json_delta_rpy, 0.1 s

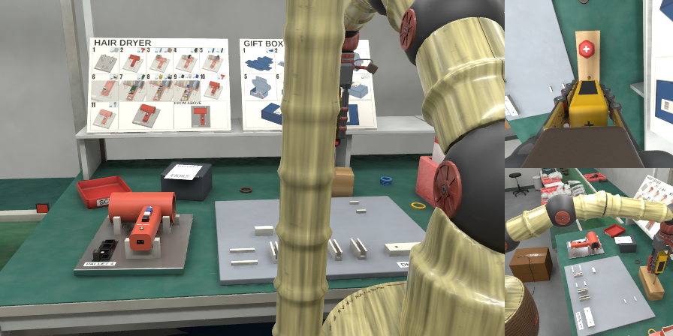R 835 110 193, 0 1 -100, 100 5 0, 41. Base. Camera -377 196 475, 94 11 -32, 12 -99 1

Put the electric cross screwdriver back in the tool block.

{"arm": {"position": {"x": 0.0, "y": 0.4, "z": -9.8}, "grip": 0.24}}
